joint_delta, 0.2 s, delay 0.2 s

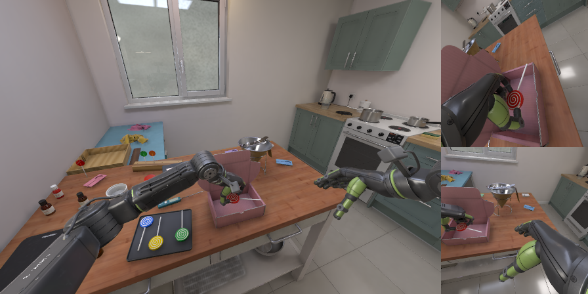R joints 54 79 -34 120 86 -65 54, 449 -272 193, 4 50 -87, 100 -8 0, 96, tips 15 -12 123, 21 106 124, 4 106 125, -13 107 122, -28 104 102. L joints 70 21 -64 91 60 -73 18, 535 -12 72, -1 0 -100, -71 71 0, 25, tips 17 -19 107, 16 -74 107, 6 -45 62, -10 -43 56, -22 -42 51. Torso joints 317. Base. Camera 113 4 519, 88 6 -47, 7 -100 0

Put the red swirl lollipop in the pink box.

R500500500500500500500500t500500500i500500500r500500500l500500500 L486505495504488512499484t500491498i501510497m500500500r500501500l501501500
